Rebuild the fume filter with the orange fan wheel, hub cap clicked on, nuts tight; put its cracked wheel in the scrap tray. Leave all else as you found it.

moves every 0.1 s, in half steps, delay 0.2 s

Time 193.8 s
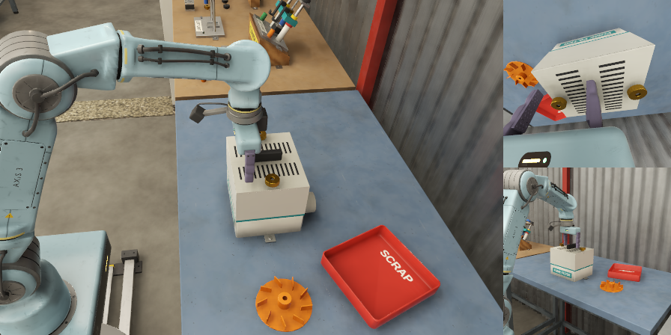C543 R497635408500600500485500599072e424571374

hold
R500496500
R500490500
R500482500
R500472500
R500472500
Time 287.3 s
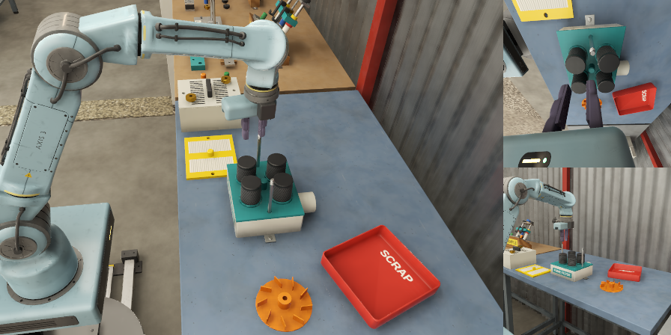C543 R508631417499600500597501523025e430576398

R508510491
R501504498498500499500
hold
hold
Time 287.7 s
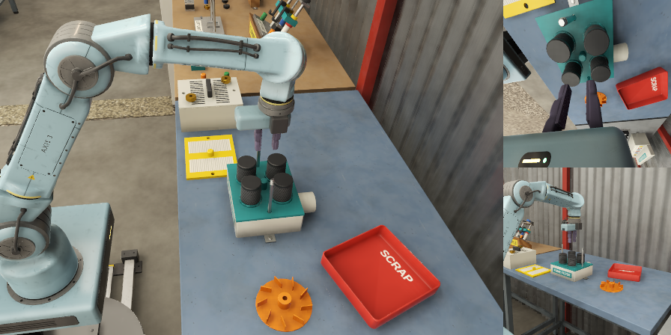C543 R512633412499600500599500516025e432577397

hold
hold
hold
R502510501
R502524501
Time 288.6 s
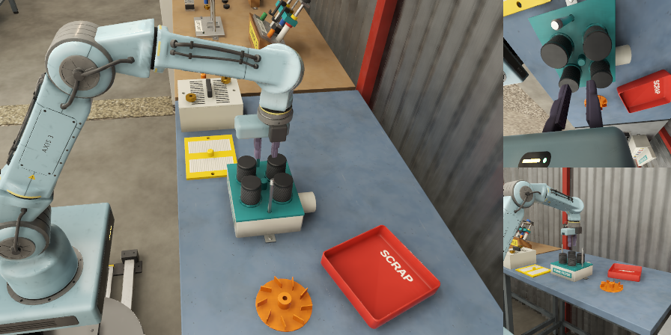C543 R512642412500600500599500516025e433577398

R498568499
R500554500
R500540500
R500526500
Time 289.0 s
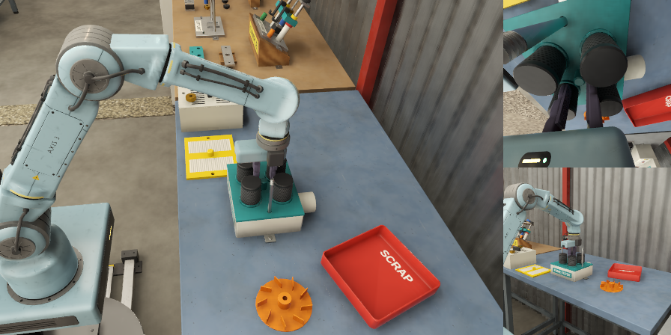C543 R512658412500600500599500516025e436580399

R497510501
R496504500
hold
R498498499
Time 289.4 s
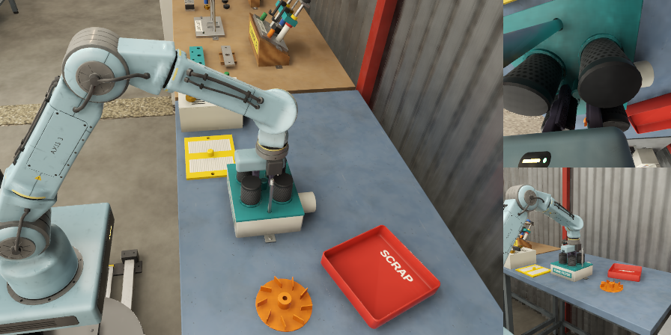C543 R511661412500600500599500516025e437580399

R500498500500500500475
hold
R500500500
hold
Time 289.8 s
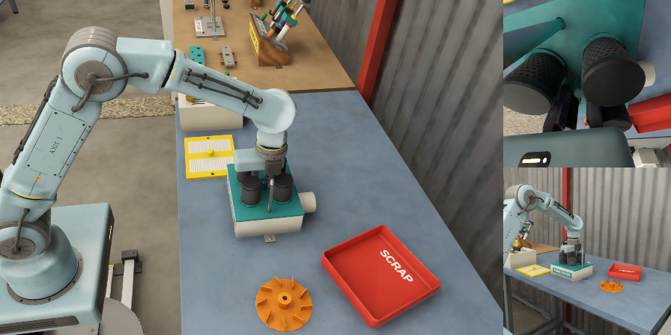C543 R511660412500600500599500516018e436580399

hold
hold
hold
R500500500
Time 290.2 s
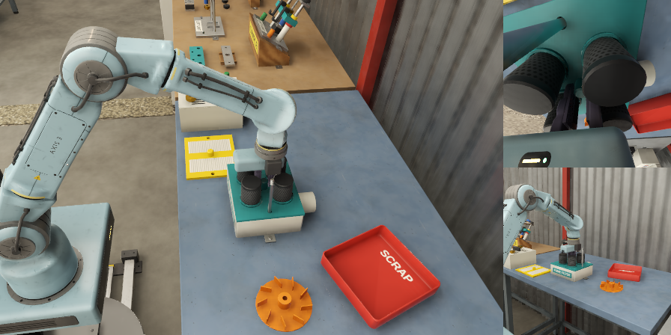C543 R511660412500600500599500516017e436580399

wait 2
R500488500
R500474500
R500448500
R500428500
R500410500
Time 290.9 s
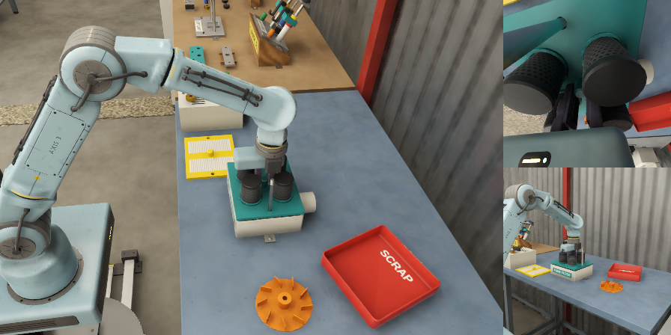C543 R511655412500600500599500516017e435579399

R500402500
R500396500
R501396503500498500500
R502410518500492500500
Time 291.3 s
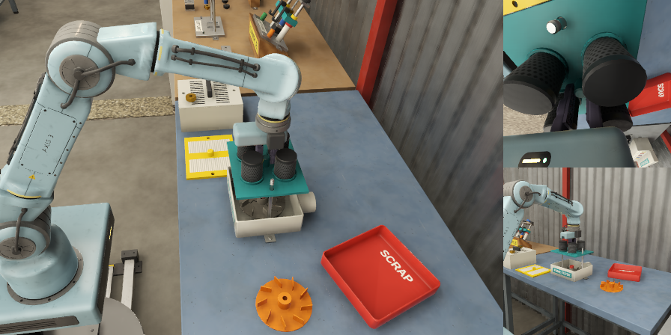C543 R511634412500600500599500516017e431576397

R507432538501484498500
R511462567500470500500
R513486590500454500500
R515510605500444500500
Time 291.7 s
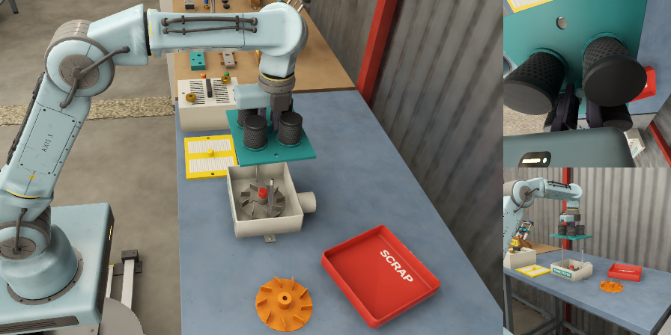C543 R512619420500600500596500529017e434579400

R514524604500440500500
R514538604500436500500
R512546596503438499500
R510558588501438498500
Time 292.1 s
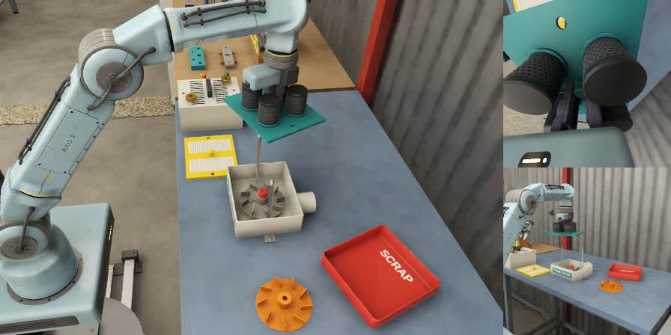C543 R515623440500600500577500564017e443588410

R508570576500438500500
R505584565500438500500e525532521
R502592552500438500500e521526511
R500596536501438498500e517522506
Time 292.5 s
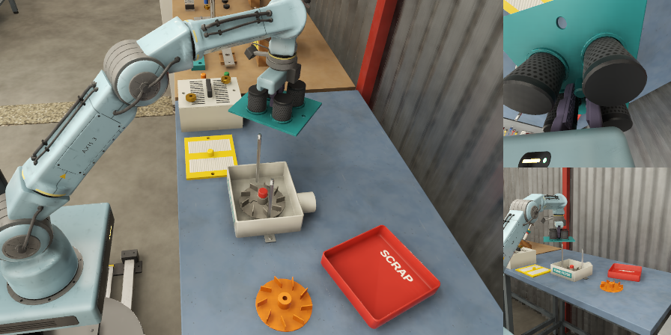C543 R517637459500600500538500592017e449596418

R500598526501442498500e517520504
R499598516500456500500
R497588508500472500500
R499572502500484500500
